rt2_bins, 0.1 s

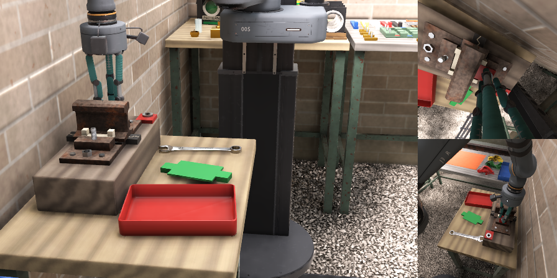R 481 -317 143, 0 0 -100, -36 -93 0, 29. Base. Camera 1583 81 521, -92 -14 -37, -14 99 -1

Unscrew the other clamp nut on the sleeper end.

0 128 128 128 128 128 84 197 128 128 128
